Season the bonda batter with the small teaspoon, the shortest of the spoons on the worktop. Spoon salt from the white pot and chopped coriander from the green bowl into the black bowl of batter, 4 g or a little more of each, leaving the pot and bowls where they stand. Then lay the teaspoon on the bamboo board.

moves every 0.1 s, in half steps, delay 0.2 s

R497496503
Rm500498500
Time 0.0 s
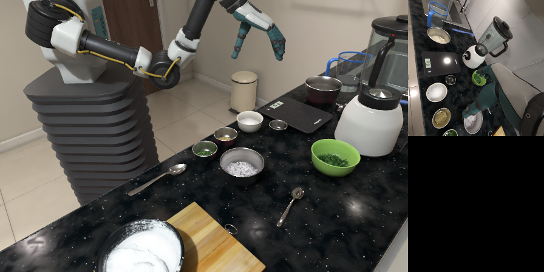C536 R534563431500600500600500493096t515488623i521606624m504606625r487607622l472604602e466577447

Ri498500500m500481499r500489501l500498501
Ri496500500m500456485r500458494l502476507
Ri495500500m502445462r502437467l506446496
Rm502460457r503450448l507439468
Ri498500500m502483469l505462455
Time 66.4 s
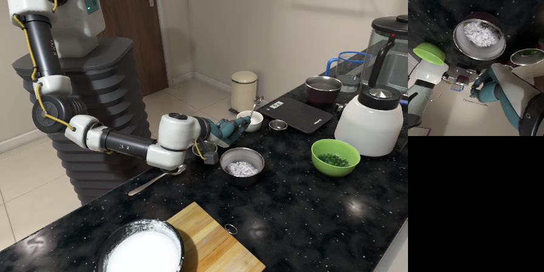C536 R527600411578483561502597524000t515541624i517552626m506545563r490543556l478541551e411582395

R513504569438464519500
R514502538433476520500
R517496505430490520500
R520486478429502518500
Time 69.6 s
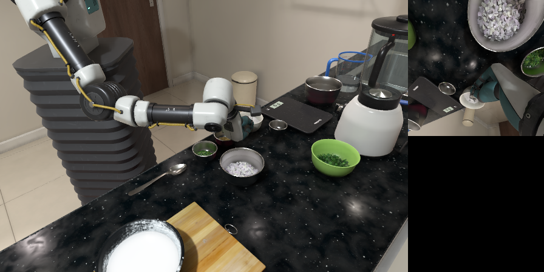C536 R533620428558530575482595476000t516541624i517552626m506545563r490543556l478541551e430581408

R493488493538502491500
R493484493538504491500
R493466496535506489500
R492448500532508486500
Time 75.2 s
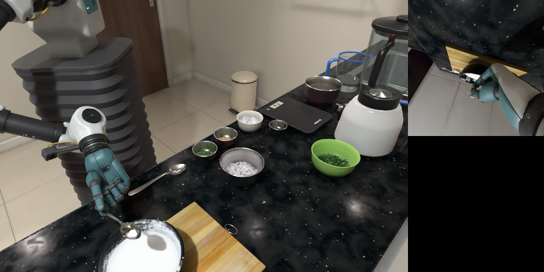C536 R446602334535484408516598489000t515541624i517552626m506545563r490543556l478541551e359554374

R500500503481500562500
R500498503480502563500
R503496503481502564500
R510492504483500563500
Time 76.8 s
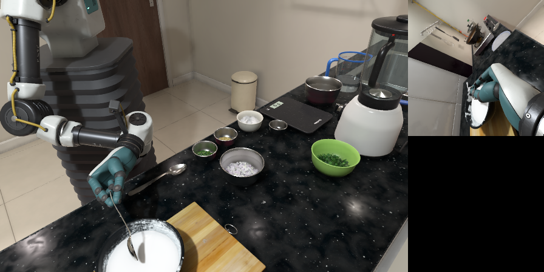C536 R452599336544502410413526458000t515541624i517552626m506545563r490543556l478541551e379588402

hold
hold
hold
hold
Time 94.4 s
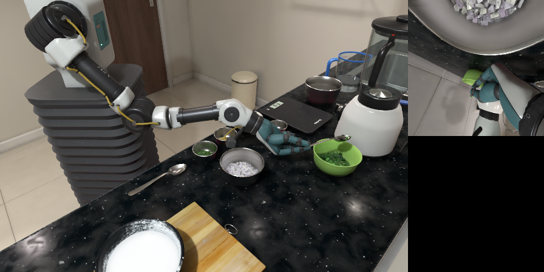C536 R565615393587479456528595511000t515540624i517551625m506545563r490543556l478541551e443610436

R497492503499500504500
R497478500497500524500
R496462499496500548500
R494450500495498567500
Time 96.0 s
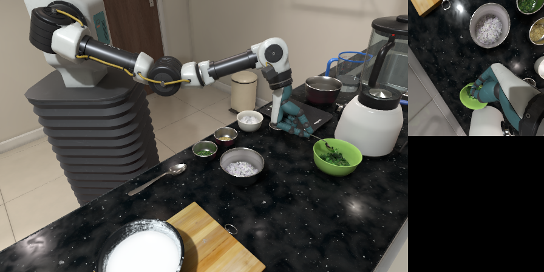C536 R564603392576548457448585503000t515540624i517551625m506545563r490543556l478541551e469577436

hold
hold
hold
hold
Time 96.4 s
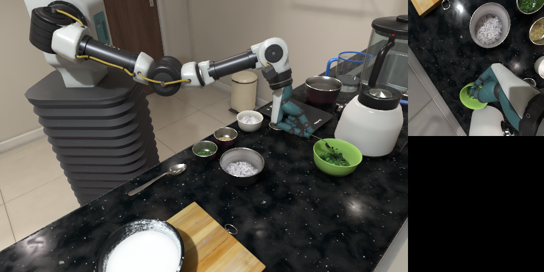C536 R564602392576548457448585503000t515540624i517551625m506545563r490543556l478541551e469577436

hold
hold
R502528504
R506558505500500503500
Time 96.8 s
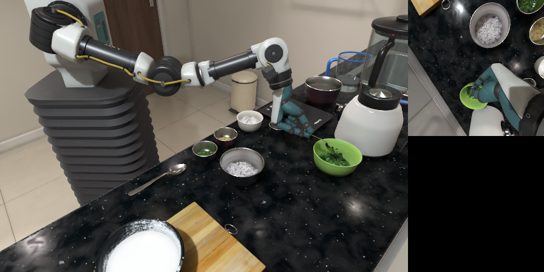C536 R564603392576548457448585503000t515540624i517551625m506545563r490543556l478541551e469577436

R504562504
R503536503
R500524503
R502522504
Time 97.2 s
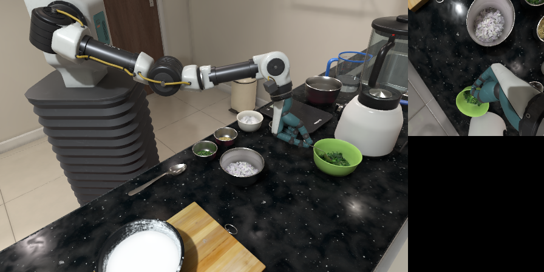C536 R565613393575549457447584503000t515540624i517551625m506545563r490543556l478541551e469577436

R504520504501500496500
R510518504504502493500
R513518504505504488500
R517514505507504487500
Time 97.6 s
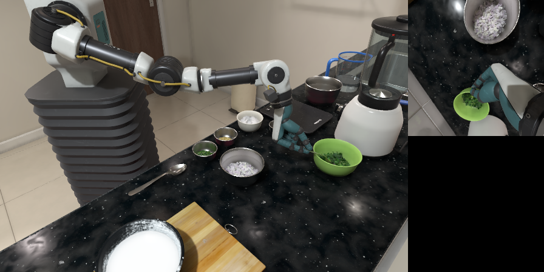C536 R567618393576548457449586504000t516540624i517551625m506545563r490543556l478541551e469577436

R514516505508504483500
R510512504509504478500
R497516503509504473500
R489512503511504467500
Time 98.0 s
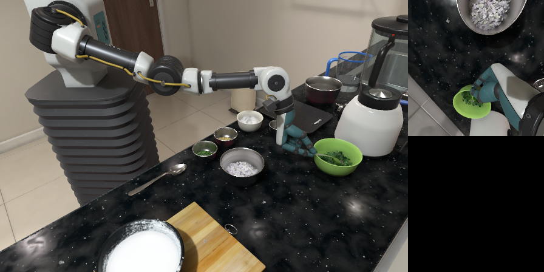C536 R570622393581540457461592512000t516540624i517551625m506545563r490543556l478541551e468579435

R482514502511502467500
R483514501510502466500
R483514501510502466500
R486512501509502467500
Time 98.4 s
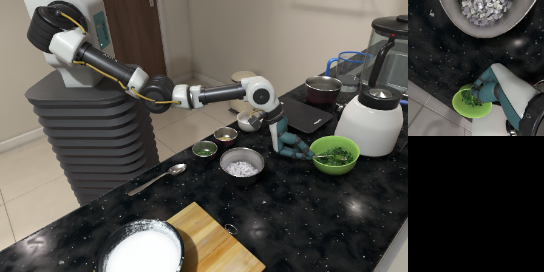C536 R568624393587526457481596519000t516540624i517551625m506545563r490543556l478541551e458594434

R489506500505500480500
hold
hold
hold
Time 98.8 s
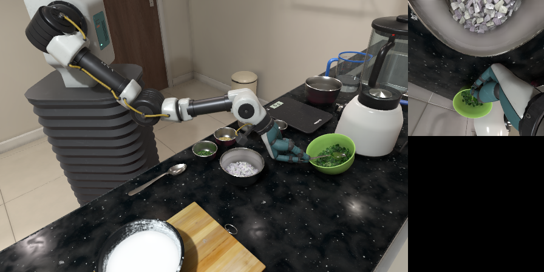C536 R566626393589514458496597523000t516540624i517551625m506545563r490543556l478541551e451602433

hold
hold
hold
hold
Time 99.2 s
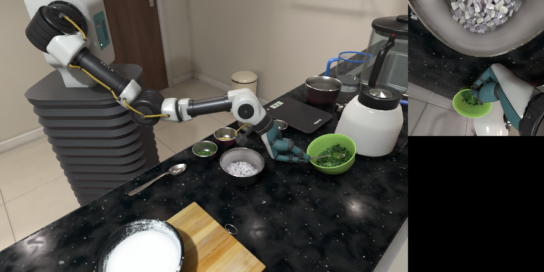C536 R566626393590514458495597523000t516540624i517551625m506545563r490543556l478541551e451602433

hold
Rt503522491
hold
hold
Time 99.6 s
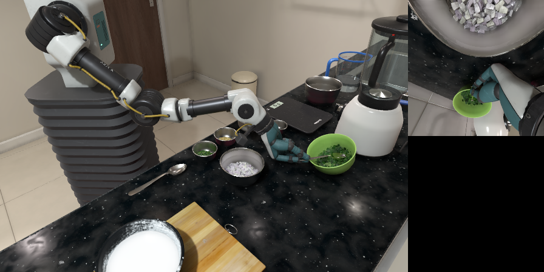C536 R566626393590514458495597523000t516540624i517551625m506545563r490543556l478541551e451602433

hold
hold
hold
hold
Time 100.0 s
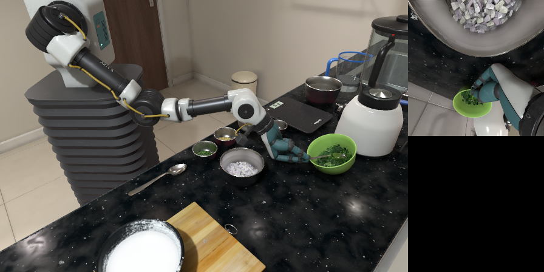C536 R566626393590514458495597523000t516540624i517551625m506545563r490543556l478541551e451602433

hold
hold
hold
hold
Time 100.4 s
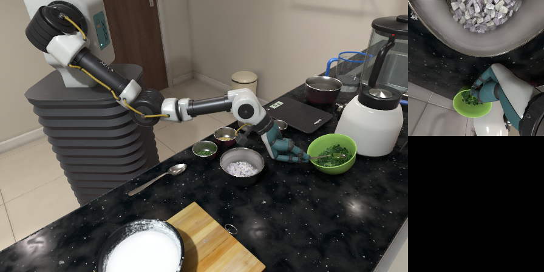C536 R566626393590514458495597523000t516540624i517551625m506545563r490543556l478541551e451602433

hold
hold
hold
hold
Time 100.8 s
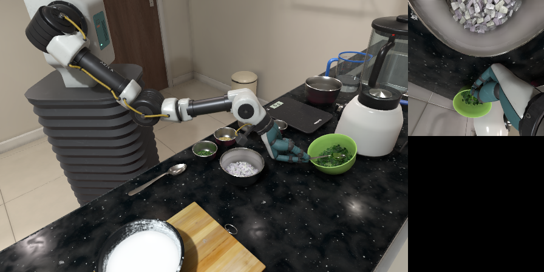C536 R566626393590514458495597523000t516540624i517551625m506545563r490543556l478541551e451602433

hold
hold
hold
hold
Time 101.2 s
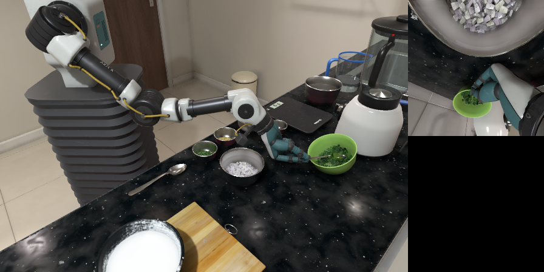C536 R566626393590514458495597523000t516540624i517551625m506545563r490543556l478541551e451602433

hold
hold
hold
hold
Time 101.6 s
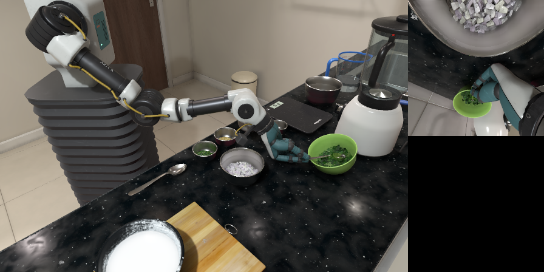C536 R566626393590514458495597523000t516540624i517551625m506545563r490543556l478541551e451602433

hold
hold
R500492503501500490500
R500488503502500480500
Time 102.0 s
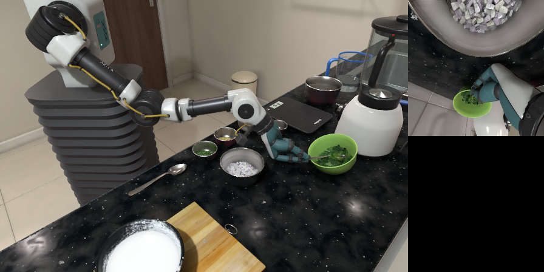C536 R566626393590514458495597523000t516540624i517551625m506545563r490543556l478541551e451602433

R499484501503500473500
R497480500502500472500
R496474502496502472500
R494466503488504472500
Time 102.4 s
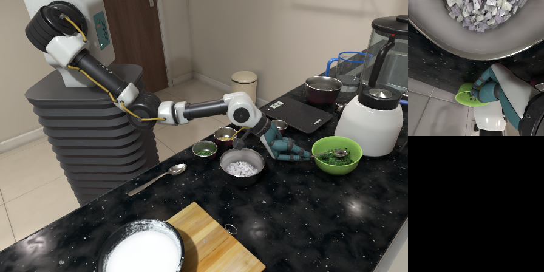C536 R567623393591501458511596525000t515540624i517551625m506545563r490543556l478541551e447606433

R495460506481506477500
R493462507478506482500
R495474506484504491500
R494488503493502496500
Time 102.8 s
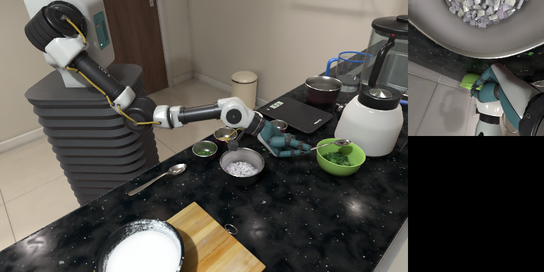C536 R566616394588482456527595514000t515540624i517551625m506545563r490543556l478541551e443609435

hold
hold
R499496501
R499490504498500511500
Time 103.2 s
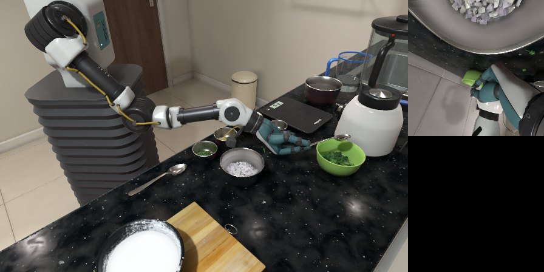C536 R565615394587479456528595511000t515540624i517551625m506545563r490543556l478541551e443609436

R497478509496500537500
R498464514495498558500
R499458518496498572500
R499456518494498577500
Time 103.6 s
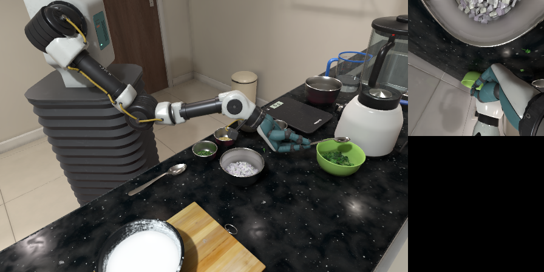C536 R565612395590502457501600508000t515540624i517551625m506545563r490543556l478541551e448605437

R501458517494498574500
R499464516495498567500
R499470513496500551500
R497480509498500528500
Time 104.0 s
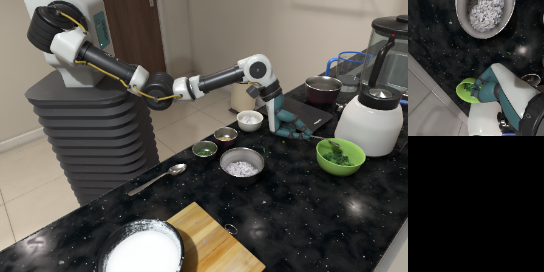C536 R565607398582539457459591504000t515540624i517551625m506545563r490543556l478541551e465585439

hold
R496496502
Rt506522490
R499496501
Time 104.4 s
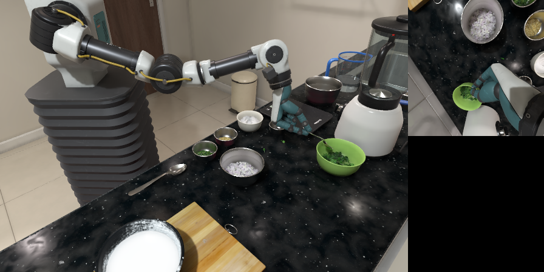C536 R565606399576549457447585503000t515540624i517551625m506545563r490543556l478541551e469577439

R503508503497492503500
R504522504495484506500
R504526504495484506500
R504522504496490507500
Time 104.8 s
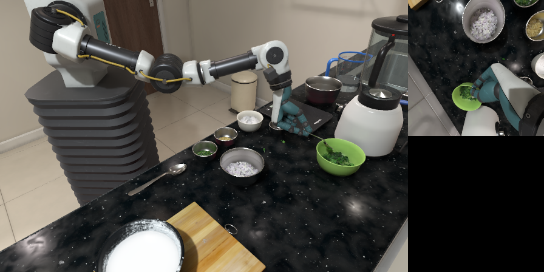C536 R566608399577549460446584499000t516540624i517551625m506545563r490543556l478541551e469577439

R504516504497496509500
R506514505497500509500
R504516504
R506516500503502500500
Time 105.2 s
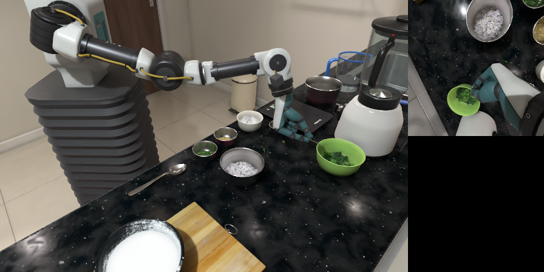C536 R567613399576553462441581495000t516540624i517551625m506545563r490543556l478541551e471572439

R507516493507504493500
R508512488509506487500
R508512488508504486500
R509512487505502486500
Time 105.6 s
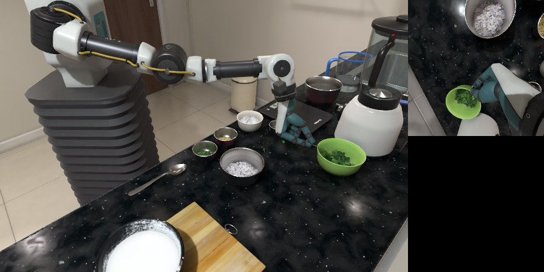C536 R570617398577551462444583499000t516540624i517551625m506545563r490543556l478541551e472569438

R511508485499498486500
R511504485495496487500
R511502485491492489500
R511502483491492489500
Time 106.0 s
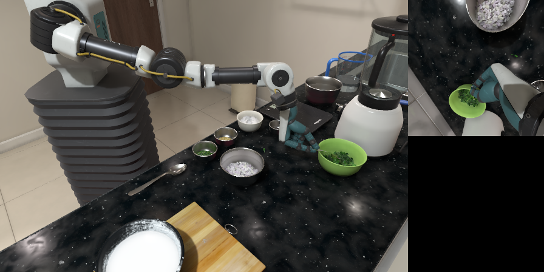C536 R573619395582544463452588500000t516540624i517551625m506545563r490543556l478541551e471572436

R509502481494494489500t504522491
R509498481498496487500
R506498484507502487500
R504496484515508487500
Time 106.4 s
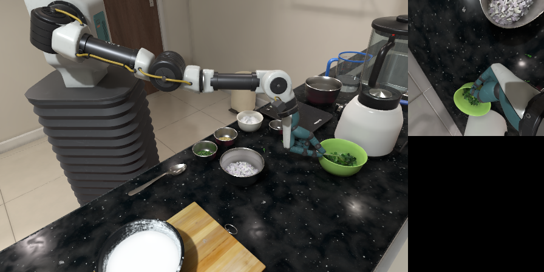C536 R576620391586536465459591494000t516540624i517551625m506545563r490543556l478541551e470573434

R500496489518508481500
R494500492516506477500
R488506495512504473500
R488504495509502467500
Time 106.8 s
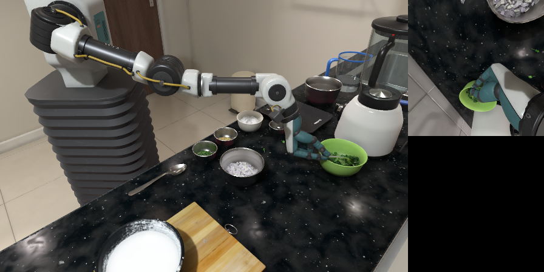C536 R576620388589528464473596507000t516540624i517551625m506545563r490543556l478541551e468579431

R487508499504498466500
R486510501501498463500
R485506502501498463500
R482502505506500464500
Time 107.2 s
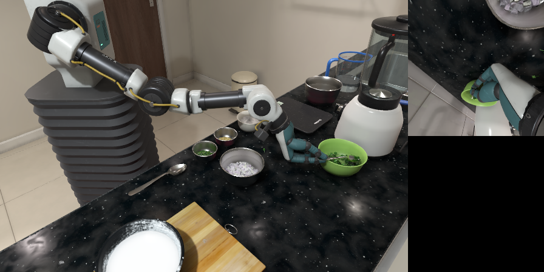C536 R575621387593510465493599511000t516540624i517551625m506545563r490543556l478541551e458594430

R479494508509500464500
R476490514509504464500
R476474529502512472500
R478458545495520479500
